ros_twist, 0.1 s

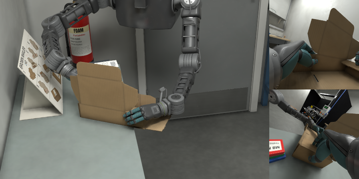R 634 -87 888, 5 31 -95, 16 93 32, 46, tips 15 16 124, 21 77 125, 4 79 125, -13 77 122. L 737 123 868, 25 -89 -38, -85 -1 -53, 0, tips 18 -43 123, 22 -56 126, 4 -49 125, -13 -47 122. Base. Camera 2157 674 1897, -81 -29 -51, -31 95 -5

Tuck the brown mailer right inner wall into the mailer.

right_twist: {linear: {x: 0.006, y: -0.007, z: -0.082}, angular: {x: -0.36, y: 0.06, z: 0.26}}
right_gripper: {position: 0.041}
right_thumb: {thumb_x: 0.000, thumb_y: 0.012, thumb_z: 0.000}
right_index: {index_x: 0.000, index_y: -0.015, index_z: 0.000}
right_middle: {middle_x: 0.001, middle_y: 0.042, middle_z: 0.001}
right_ring: {ring_x: 0.000, ring_y: -0.016, ring_z: 0.000}
left_twist: {linear: {x: 0.000, y: 0.000, z: 0.000}, angular: {x: 0.00, y: 0.00, z: 0.00}}
left_gripper: {position: 0.000}
left_thumb: {thumb_x: 0.000, thumb_y: 0.000, thumb_z: 0.000}
left_index: {index_x: 0.000, index_y: 0.000, index_z: 0.000}
left_middle: {middle_x: 0.000, middle_y: 0.000, middle_z: 0.000}
left_ring: {ring_x: 0.000, ring_y: 0.000, ring_z: 0.000}
cmd_vel: {linear: {x: 0.000, y: 0.000}, angular: {z: 0.00}}
